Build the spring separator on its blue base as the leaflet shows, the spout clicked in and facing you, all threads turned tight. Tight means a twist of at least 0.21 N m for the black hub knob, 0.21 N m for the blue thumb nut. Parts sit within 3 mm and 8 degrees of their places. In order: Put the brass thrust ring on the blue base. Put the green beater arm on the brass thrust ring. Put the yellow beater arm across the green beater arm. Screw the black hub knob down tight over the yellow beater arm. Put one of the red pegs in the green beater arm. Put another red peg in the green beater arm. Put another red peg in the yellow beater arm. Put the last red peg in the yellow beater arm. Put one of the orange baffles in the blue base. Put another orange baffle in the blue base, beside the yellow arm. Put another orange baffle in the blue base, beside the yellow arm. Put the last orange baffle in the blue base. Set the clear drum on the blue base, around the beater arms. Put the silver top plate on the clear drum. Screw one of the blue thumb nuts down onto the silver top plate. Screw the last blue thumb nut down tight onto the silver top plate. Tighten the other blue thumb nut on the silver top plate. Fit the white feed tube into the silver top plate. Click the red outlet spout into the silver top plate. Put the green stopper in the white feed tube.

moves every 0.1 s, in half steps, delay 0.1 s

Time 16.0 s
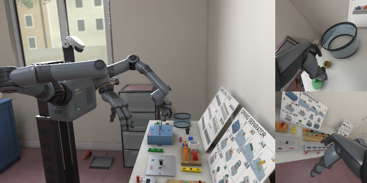C512 R477579468500600501569500428096t517487622i529606623m506607625r482607621e375528458 L544634617501600501450501414024t517482609i526428608m506456575r487459566e489535653

hold
hold
hold
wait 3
L497506497499498501500
L496512496
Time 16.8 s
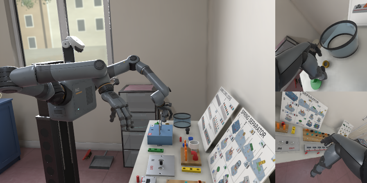C512 R477579468500600501569500428096t517487622i529606623m506607625r482607621e375528458 L544635618501600501450501414022t517480608i526427609m506456575r487459566e489535653

L497522497497498500500
L499530499
L500530500500500500500
L500524500
L500512500
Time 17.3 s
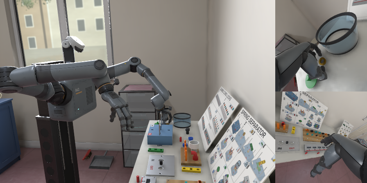C512 R477579468500600501569500428096t517487622i529606623m506607625r482607621e375528458 L543642617500600500451500413022t517480608i526427609m506456575r487459566e491538652

hold
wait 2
Lt500495500i500505500
hold
hold
Li500505500
